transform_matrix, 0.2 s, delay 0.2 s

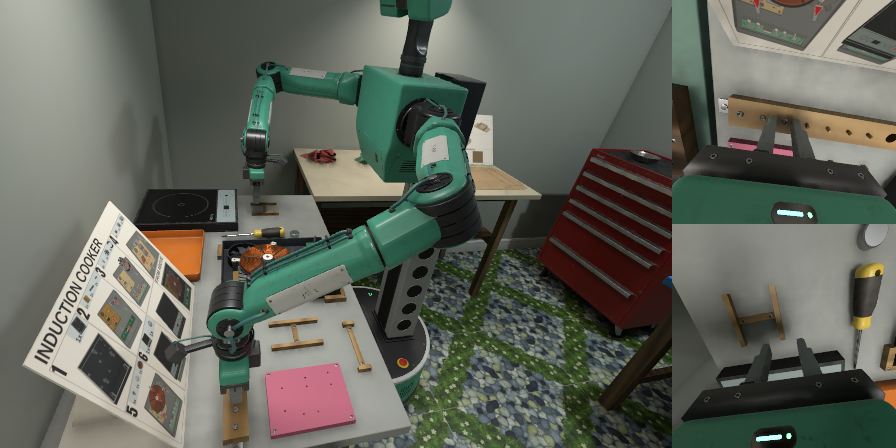R 494 -114 76, 0 0 -100, 0 100 0, 38. L 571 605 33, -1 0 -100, 1 -100 0, 22. Base. Camera 561 1035 661, -27 -82 -50, -96 24 12
right matrix: -1.000 -0.002 0.002 0.494 -0.002 1.000 -0.001 -0.114 -0.002 -0.001 -1.000 0.076; gripper: 0.038
left matrix: 1.000 0.009 -0.005 0.571 0.009 -1.000 0.000 0.605 -0.005 0.000 -1.000 0.033; gripper: 0.022
base: 0.000 0.000 0.000

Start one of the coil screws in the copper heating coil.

left matrix: 1.000 0.008 -0.006 0.572 0.008 -1.000 -0.001 0.604 -0.006 0.001 -1.000 0.032; gripper: 0.000
